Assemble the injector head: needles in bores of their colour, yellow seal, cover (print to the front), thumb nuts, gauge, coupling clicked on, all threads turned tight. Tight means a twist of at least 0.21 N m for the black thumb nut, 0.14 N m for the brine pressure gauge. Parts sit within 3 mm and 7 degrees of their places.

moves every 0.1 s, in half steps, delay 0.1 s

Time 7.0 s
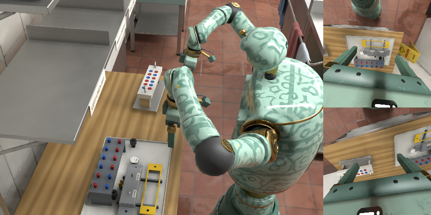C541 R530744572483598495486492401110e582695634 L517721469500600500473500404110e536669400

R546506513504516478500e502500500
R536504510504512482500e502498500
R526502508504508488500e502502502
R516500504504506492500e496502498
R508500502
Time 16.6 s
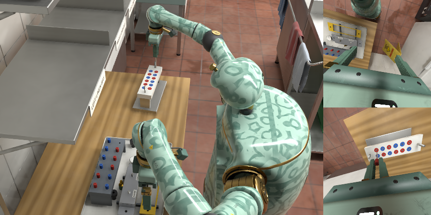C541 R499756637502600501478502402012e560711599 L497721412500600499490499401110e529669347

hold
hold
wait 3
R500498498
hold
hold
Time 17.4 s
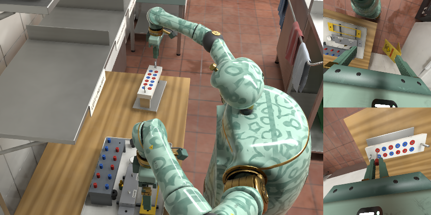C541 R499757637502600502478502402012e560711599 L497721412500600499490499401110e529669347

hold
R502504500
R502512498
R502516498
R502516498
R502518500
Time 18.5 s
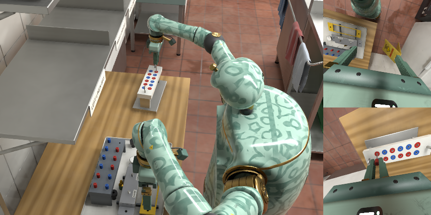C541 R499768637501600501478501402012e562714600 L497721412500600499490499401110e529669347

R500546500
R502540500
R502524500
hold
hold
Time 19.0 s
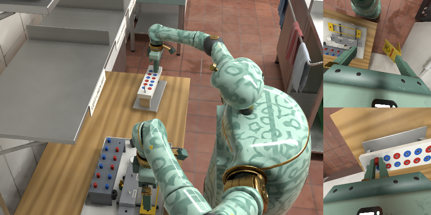C541 R500778637501600501478501402012e562716600 L497721412500600499490499401110e529669347

hold
R500498500502500500506
hold
R502498500500500500500
hold
R500486500
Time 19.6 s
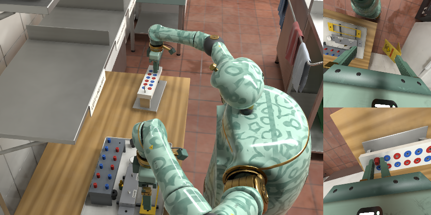C541 R500778637501600502478502402018e562716600 L497721412500600499490499401110e529669347

R500460498
R498446482
R492450456
R487466428500500500503
R483486410
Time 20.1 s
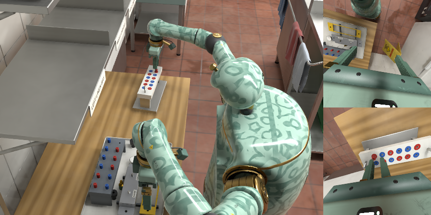C541 R498767631500600502478502402018e565714600 L497721412500600499490499401110e529669347

R481498400498500498500e504494502
R481502396e496492500
R481502394
R481502394
R477502396498498498503
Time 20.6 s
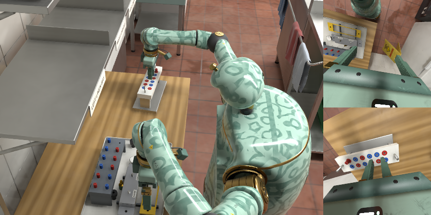C541 R492767603501600502478502402021e564713600 L497721412500600499490499401110e528669347

R471504398
R465508400498498500500
R461510404
R457512408498496500500
R453512409
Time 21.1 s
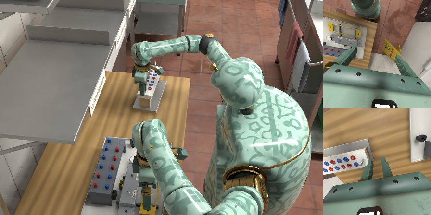C541 R484768579501600502480502402024e554714598 L497721412500600499490499401110e528669347

R451512409500496500500e430498469
R453512409500496502500
R453512407498496502500
R453514409498496500500
R453512409500496500500
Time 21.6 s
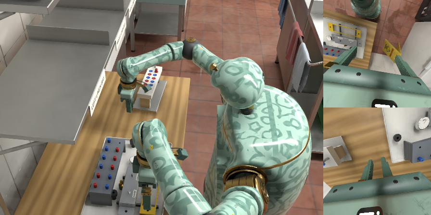C541 R470772554501600502483502401024e534714589 L497721412500600499490499401110e528669347

R453512409500496502500
R453512409500496502500
R453512411498496502500
R457514422498496502500
R467518442
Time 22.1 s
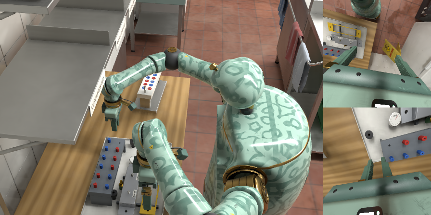C541 R455776527500600501487501401024e512717568 L497721412500600499490499401110e528669347

R480516466
R492508488
hold
hold
hold
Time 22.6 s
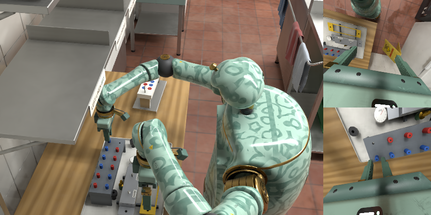C541 R452779520500600501488501401024e510718564 L497721412500600499490499401110e528669347

R502510502
R502524502502498500500
R502528502
R502524500
R502514500
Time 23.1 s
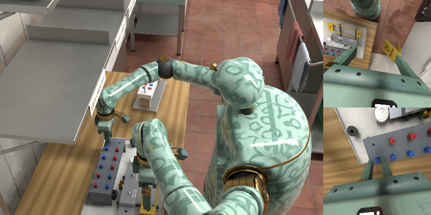C541 R452783521500600502489502401024e510721563 L497721412500600499490499401110e528669347

hold
hold
R500500500500500500485
hold
hold
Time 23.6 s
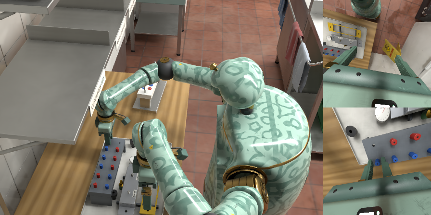C541 R452785521500600502489502401012e510722563 L497721412500600499490499401110e528669347

R502498500
R502494500
R502472500
R502446498
R502426498
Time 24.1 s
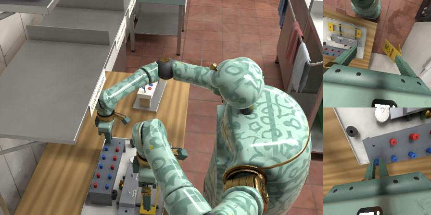C541 R452783521500600502489502401012e510720564 L497721412500600499490499401110e528669347

R502418502
R508428508
R516446520
R533468548
R549488575
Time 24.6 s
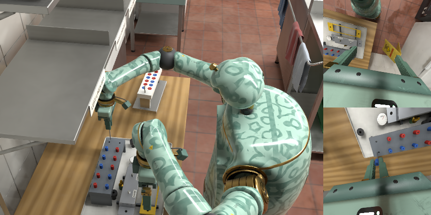C541 R454763524500600502489502401012e514709570 L497721412500600499490499401110e528669347

R557498587
R559498589
R561498589
R561498591500500500500
R559496591
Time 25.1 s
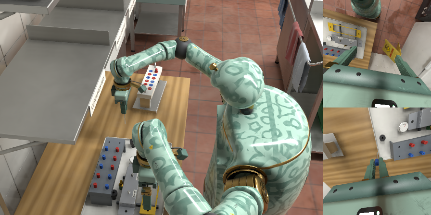C541 R470762547499600502489501401012e534709588 L497721412500600500490500401110e528669347

R557494591500502498500
R557488591500504498500
R555484591500506498500
R555480591500506498500
R553478593500508498500
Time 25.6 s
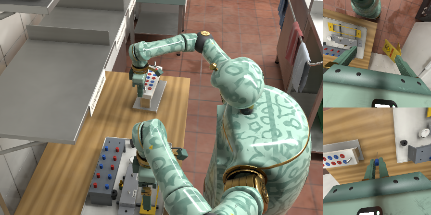C541 R484760569500600501486501401012e551710597 L497721412500600500490500401110e528669347

R551478593500508498500
R545480595500506498500
R531484598500506498500
R515490602
R499494606502502500500
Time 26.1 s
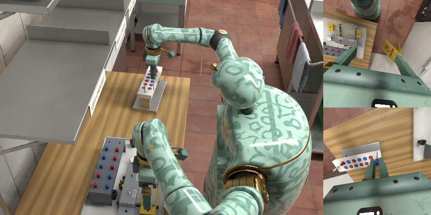C541 R497754595501600500480500402012e568710601 L498721412500600499490500401110e528669347

R487496606
R481498606
R479498606
R481498602
R483502590504500502500
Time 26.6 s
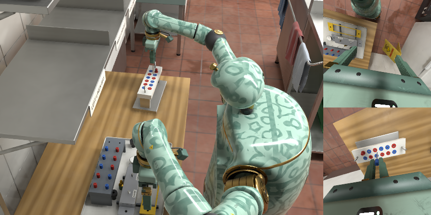C541 R495753624502600499479500402012e561710600 L497721412500600499490499401110e528669347

R489516560
R494526530
R496518512
R498506502
hold
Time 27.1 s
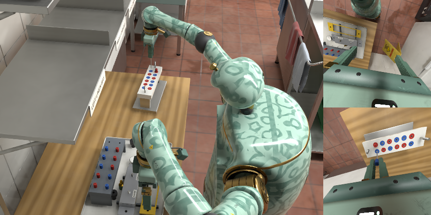C541 R493757638502600500479500402012e551711597 L497721412500600499490499401110e529669347

hold
R500506500
R498512500
R498516500
R500516500
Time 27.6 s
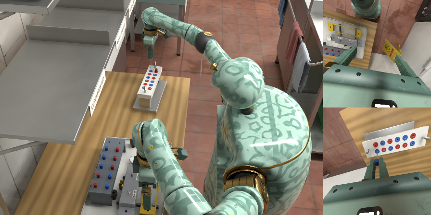C541 R492759638501600501479501402012e551711597 L497721412500600499490499401110e528669347

R502518500
R502522500
R502530500
R500538500502500500500
R500546500
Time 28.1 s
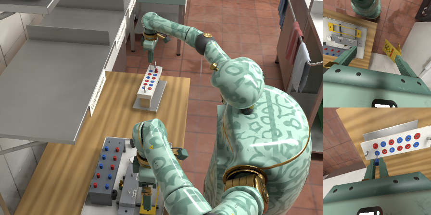C541 R493765638501600501479501402012e552713597 L497721412500600499490499401110e528669347

R502548500
R502546500
R500538500
R500522500e504500498
hold
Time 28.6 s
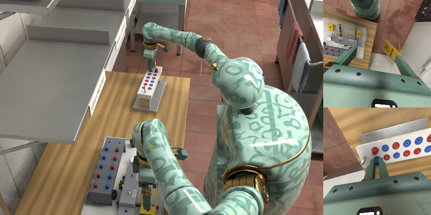C541 R493778638502600502479502402012e552717597 L497721412500600499490499401110e529669347

hold
hold
R500498500500500500506
hold
hold
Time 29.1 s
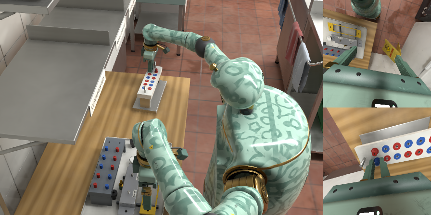C541 R493778638501600502479502402018e552717597 L497721412500600499490499401110e529669347

hold
R502494500
R500472498
R498448492
R494446464
R489458434500500500503
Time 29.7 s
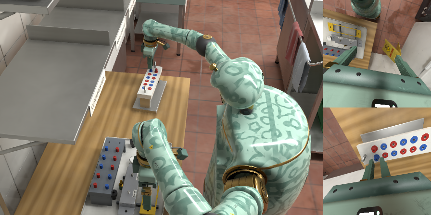C541 R492771637501600502479502402018e553715598 L497721412500600499490499401110e529669347

R485478412
R481494398
R479502392498500498500
R479502390
R481502388
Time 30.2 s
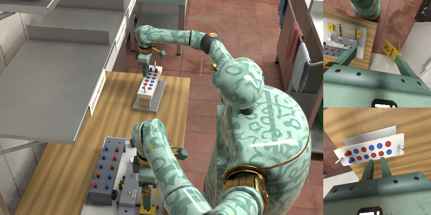C541 R487767612501600503479503402021e558713599 L497721412500600499490499401110e528669347

R481502390
R479506390498498500503e468494492
R477508390
R477510392498498500500
R479512392498496500500
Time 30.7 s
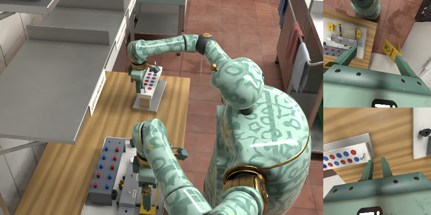C541 R480768582501600503480503402024e552713597 L497721412500600499490499401110e529669347

R477512392498496500500
R477512394498496500500
R477512396498496500500
R477512396498496500500
R479512394500496500500
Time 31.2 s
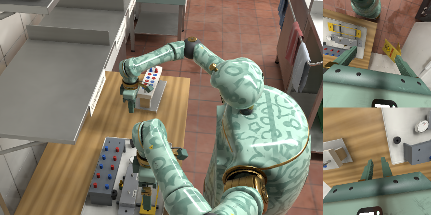C541 R473772553500600502483502401024e537714591 L497721412500600499490499401110e529669347

R479512394500496500500
R477510396498496500500
R477512396498496502500
R477512396500496502500
R477512400500496502500
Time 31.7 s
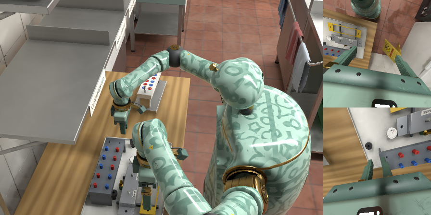C541 R466776521500600502487502401024e516715573 L497721412500600499490499401110e529669347

R477516420
R481518446498498500500
R488512474
hold
hold
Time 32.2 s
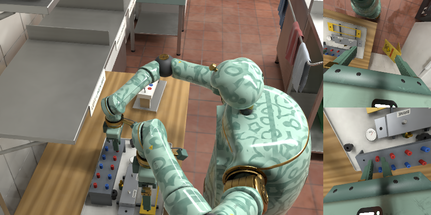C541 R461779508500600502489502401024e508717562 L497721412500600499490499401110e529669347

hold
hold
hold
R500512500
R500524500
R500526500
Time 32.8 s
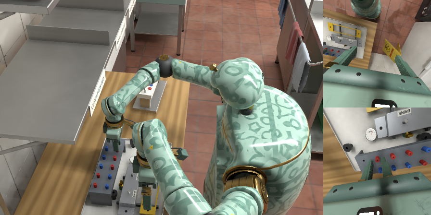C541 R461782508500600501489501401024e509719562 L497721412500600499490499401110e529669347

R500524500
R500514500
hold
hold
R502498500500500502485
hold
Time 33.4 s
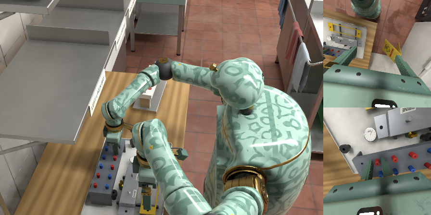C541 R461785508500600501489501401024e509721562 L497721412500600499490499401110e529669347

hold
R500500500
R500496500
R502472498
R502446498
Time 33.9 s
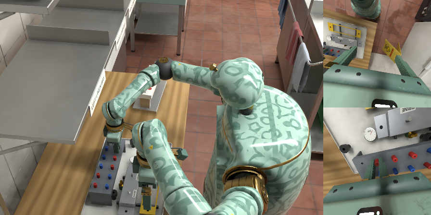C541 R461783508499600501489501401012e509719562 L497721412500600499490499401110e529669347

R502426500
R502418502
R506428510500500498500
R512446524
R523468552
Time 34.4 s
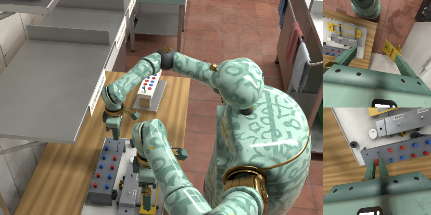C541 R462764510499600501489501401012e510708565 L497721412500600499490499401110e529669347

R535488580
R541498594
R541498598500500500500
R541496598
R543494598
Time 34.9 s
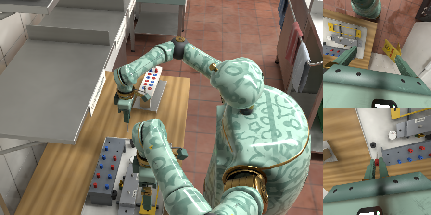C541 R473762535499600501489501401012e527708584 L497721412500600500490500401110e529669347

R543492598500502498500
R543490600500504498500
R543488600500504498500
R541486598502506500500
R541484596502506500500
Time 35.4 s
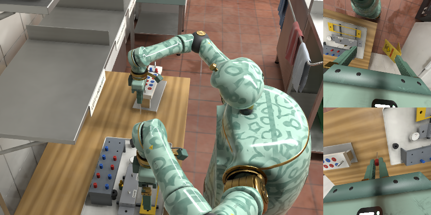C541 R485759562500600501485501401012e549709596 L497721412500600500490500401110e529669347

R541484596500506498500
R541484598500506498500
R541484598502506498500
R533486600
R523488602502504500500
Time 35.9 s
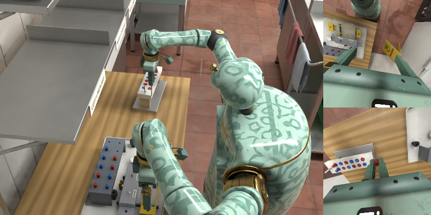C541 R496755589501600501481501402012e567710600 L497721412500600499490500401110e529669347

R507490604
R491494606
R479498606
R475498604
R475498600
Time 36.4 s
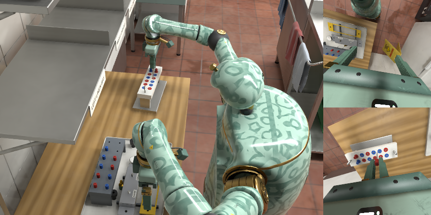C541 R495754615501600500479501402012e566710600 L497721412500600499490499401110e529669347

R477500588
R485514560
R492526530
R496520510
hold
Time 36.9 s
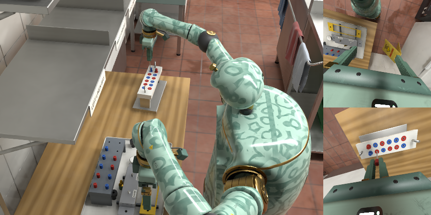C541 R491757631502600500479501402012e555711598 L497721412500600499490499401110e529669347

hold
hold
R496502500
R496508502
R498512502
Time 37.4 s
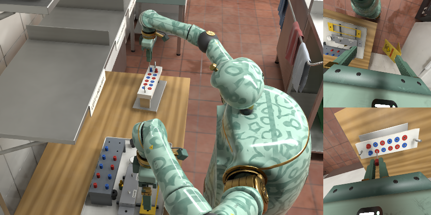C541 R491758631501600501479501402012e555711598 L497721412500600499490499401110e529669347

R500514500
R500518500
R502520500
R502528500500500502500
R502540500
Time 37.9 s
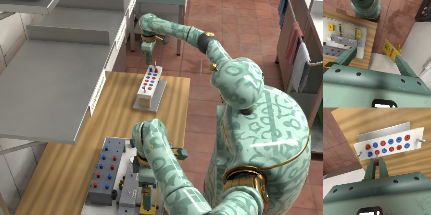C541 R491763632501600501479501402012e554712598 L497721412500600499490499401110e529669347

R500548500
R500550500
R500548500
R502542500e500504500
R502524500
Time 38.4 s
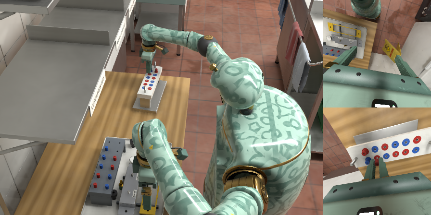C541 R491778632501600501480501402012e555716598 L497721412500600499490499401110e529669347

hold
R500498500502502500500
hold
hold
R500500500500500500506
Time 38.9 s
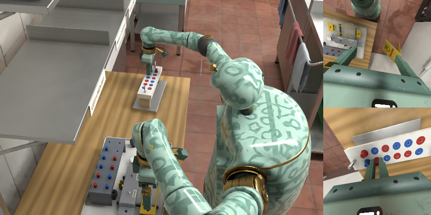C541 R491778632501600502479502402012e555716598 L497721412500600499490499401110e529669347

hold
hold
hold
R502494500
R502472498
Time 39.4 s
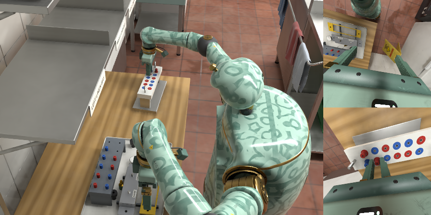C541 R491778632501600502479502402018e555716598 L497721412500600499490499401110e529669347

R500448492
R494446468
R489456442500498500503
R485476418
R481492402498500498500
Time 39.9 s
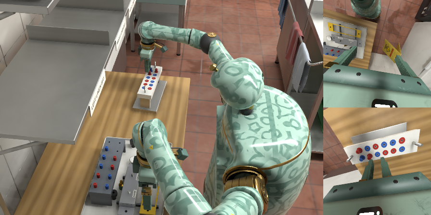C541 R489767623500600502479502402021e557713599 L497721412500600499490499401110e529669347

R481500396
R479502394
R479502394
R477504394498500500503
R473506396498498500500
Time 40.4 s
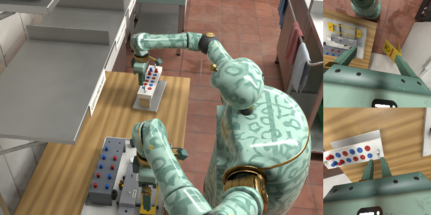C541 R482767595501600502479502402021e556713598 L497721412500600499490499401110e529669347

R469510398e452494483
R467512400498496500500
R465510400
R465512402500496500500
R465512402500496500500
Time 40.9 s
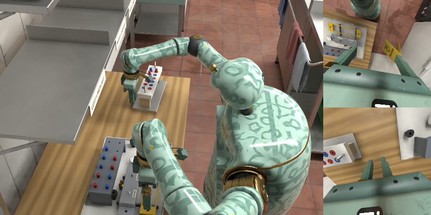C541 R472770564500600502482502402024e539712592 L497721412500600499490499401110e529669347

R467510402498496500500
R465510402
R465510402500496502500
R465510402500496502500
R465512402498496500500
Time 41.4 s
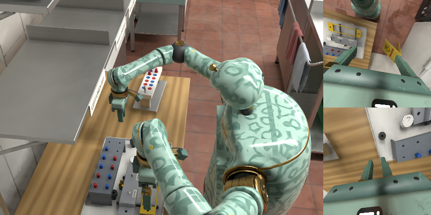C541 R462774537500600502485502401024e521713579 L497721412500600499490499401110e529669347

R465512402498496500500
R465512402500496502500
R467512408
R471516426500498502500
R477518450
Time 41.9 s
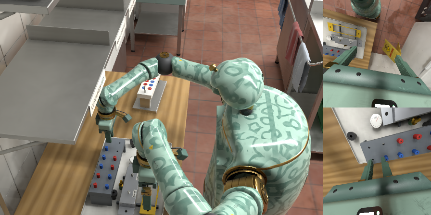C541 R453777514500600502488501401024e508715563 L497721412500600499490499401110e529669347

R486510476
hold
hold
R502500502
hold
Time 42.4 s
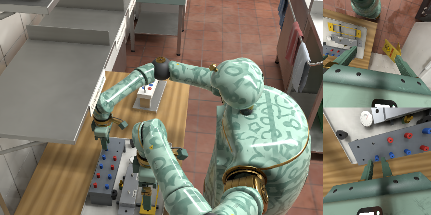C541 R450779509499600501488501401024e505716556 L497721412500600499490499401110e529669347

hold
hold
R500500502
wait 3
R502510500
R504522500500498498500
R502528500
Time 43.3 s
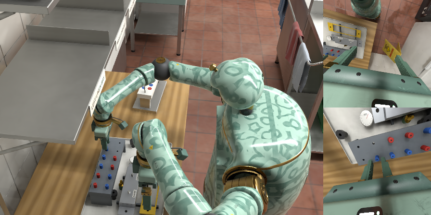C541 R450781509499600501489501401024e505718556 L497721412500600499490499401110e529669347

R500524500498500500500
R502514500
hold
hold
R500498500500500500485
